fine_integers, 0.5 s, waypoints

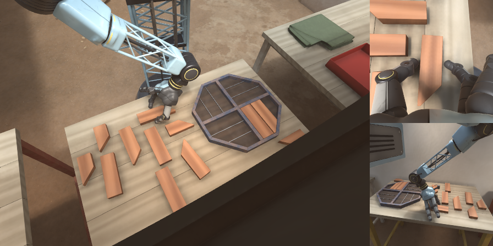R 489 -129 828, 9 -57 -82, -98 -20 3, 64, tips 0 -45 176, 30 125 157, 0 43 178, -30 125 157. Base. Camera 983 -105 1586, -47 12 -88, 22 97 1
48943,-12930,82835,20687,-16700,6316,6414,0,-4472,17605,3034,12467,15681,0,4272,17831,-3034,12469,15679,0,0,0

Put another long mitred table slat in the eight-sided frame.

48918,-12890,82839,20710,-16708,6315,4948,0,-3564,17605,3034,12491,15688,0,3362,17831,-3034,12494,15686,-15,0,7
